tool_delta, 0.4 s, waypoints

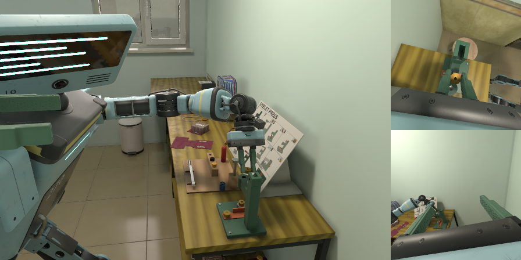R -177 113 303, 93 7 36, 36 -2 -93, 110. L 170 457 746, 6 86 -51, -99 -2 -15, 23. Base. Camera 1431, 0 40 92, 100 -1 0

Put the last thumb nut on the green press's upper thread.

R500500500 L504498521502498500477 B500500500
